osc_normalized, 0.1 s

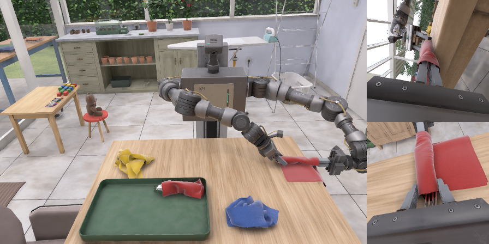R 476 298 21, -3 70 -71, 100 4 -1, 43. L 479 440 8, 3 -100 3, 1 -3 -100, 6. Base. Camera 1459 -66 756, -88 -7 -48, -6 100 -4

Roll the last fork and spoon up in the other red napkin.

[0.000, 0.000, 0.000, 0.000, 0.000, 0.000, 0.25, 0.003, 0.000, -0.002, 0.008, -0.001, -0.002, 0.72, 0.000, 0.000, 0.000]
